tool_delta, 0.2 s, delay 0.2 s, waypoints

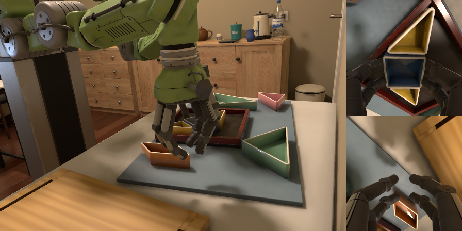R 4 224 462, 0 100 0, -91 0 -42, 18, tips 18 -17 146, 18 17 146, -18 17 146, -18 -16 146. L 48 259 690, 13 99 7, -43 0 90, 64, tips 19 40 146, 18 -40 146, -18 -40 146, -18 40 146. Base. Camera 318, -3 33 94, 100 9 0

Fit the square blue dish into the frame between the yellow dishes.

R500501501500500500499t500501499i500500500m500500500r500500500 L500500502500500501508t500505500i500495500m500495500r500505500 B500500500
